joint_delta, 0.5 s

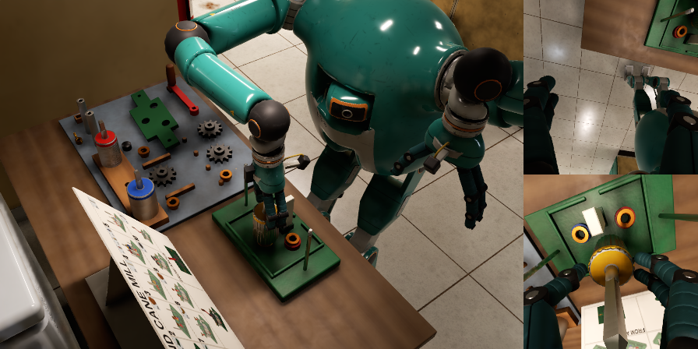R joints 112 29 -73 90 93 -90 19, 451 68 131, 1 2 -100, 40 92 2, 57, tips 0 -38 145, 12 36 147, -12 37 147. L joints -2 114 55 118 -55 104 -42, 323 332 305, 0 0 -100, 0 -100 0, 126, tips 0 75 145, 12 -74 147, -12 -74 147. Torso joints 425. Base. Camera 926 521 928, -49 -48 -73, -72 70 2

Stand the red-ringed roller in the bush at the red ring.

R525553534467537449488509t500496500i500505500m500505500 L501501501500501500501500
